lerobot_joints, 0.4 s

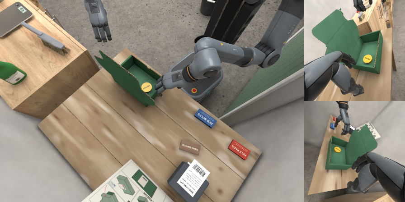R joints 64 74 -67 100 105 -49 -32, 611 -218 208, 5 -4 -100, 44 90 -1, 40, tips 17 19 123, 26 75 125, 6 75 125, -15 75 121. L joints 12 20 -17 115 29 -81 -5, 546 140 127, 0 0 -100, -81 58 0, 68, tips 16 -5 124, 27 -89 125, 6 -89 124, -16 -90 121. Torso joints 710. Base. Camera 783 318 754, -20 -27 -94, -76 65 -2
{"right_j1.pos": 64.1, "right_j2.pos": 74.2, "right_j3.pos": -66.8, "right_j4.pos": 100.4, "right_j5.pos": 105.1, "right_j6.pos": -48.6, "right_j7.pos": -32.3, "right_grip.pos": 42, "right_thumb_x.pos": 16.6, "right_thumb_y.pos": 18.6, "right_thumb_z.pos": 123.4, "right_index_x.pos": 26.1, "right_index_y.pos": 75.2, "right_index_z.pos": 124.6, "right_middle_x.pos": 5.6, "right_middle_y.pos": 74.8, "right_middle_z.pos": 124.8, "right_ring_x.pos": -15.1, "right_ring_y.pos": 75.3, "right_ring_z.pos": 120.8, "left_j1.pos": 11.6, "left_j2.pos": 19.7, "left_j3.pos": -17.2, "left_j4.pos": 115.1, "left_j5.pos": 28.7, "left_j6.pos": -80.8, "left_j7.pos": -4.9, "left_grip.pos": 71, "left_thumb_x.pos": 16.2, "left_thumb_y.pos": -4.6, "left_thumb_z.pos": 123.7, "left_index_x.pos": 27.4, "left_index_y.pos": -89.2, "left_index_z.pos": 124.7, "left_middle_x.pos": 5.6, "left_middle_y.pos": -89.5, "left_middle_z.pos": 124.5, "left_ring_x.pos": -16.4, "left_ring_y.pos": -89.5, "left_ring_z.pos": 121.2, "t1.pos": 709.7, "forward.pos": 0.0, "left.pos": 0.0, "turn_left.pos": 0.0}

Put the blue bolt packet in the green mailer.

{"right_j1.pos": 64.1, "right_j2.pos": 74.2, "right_j3.pos": -66.8, "right_j4.pos": 100.4, "right_j5.pos": 105.1, "right_j6.pos": -48.6, "right_j7.pos": -32.3, "right_grip.pos": 41, "right_thumb_x.pos": 16.5, "right_thumb_y.pos": 19.0, "right_thumb_z.pos": 123.2, "right_index_x.pos": 26.2, "right_index_y.pos": 75.2, "right_index_z.pos": 124.6, "right_middle_x.pos": 5.6, "right_middle_y.pos": 74.9, "right_middle_z.pos": 124.7, "right_ring_x.pos": -15.4, "right_ring_y.pos": 75.9, "right_ring_z.pos": 120.6, "left_j1.pos": -0.5, "left_j2.pos": 20.8, "left_j3.pos": -9.3, "left_j4.pos": 123.2, "left_j5.pos": 19.5, "left_j6.pos": -80.9, "left_j7.pos": 5.3, "left_grip.pos": 72, "left_thumb_x.pos": 16.3, "left_thumb_y.pos": -4.3, "left_thumb_z.pos": 123.7, "left_index_x.pos": 27.3, "left_index_y.pos": -89.7, "left_index_z.pos": 124.7, "left_middle_x.pos": 5.6, "left_middle_y.pos": -89.7, "left_middle_z.pos": 124.2, "left_ring_x.pos": -16.2, "left_ring_y.pos": -89.7, "left_ring_z.pos": 121.2, "t1.pos": 709.6, "forward.pos": 0.0, "left.pos": 0.0, "turn_left.pos": 0.0}
